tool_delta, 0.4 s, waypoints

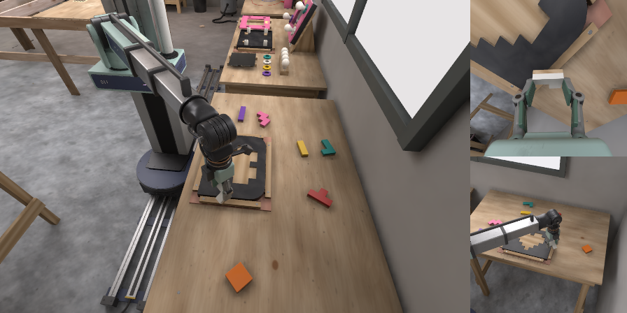R -41 564 379, 0 100 0, 60 0 -80, 50. Camera 642, 0 74 67, 100 0 0

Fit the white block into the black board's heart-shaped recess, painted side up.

R556473500500500575489
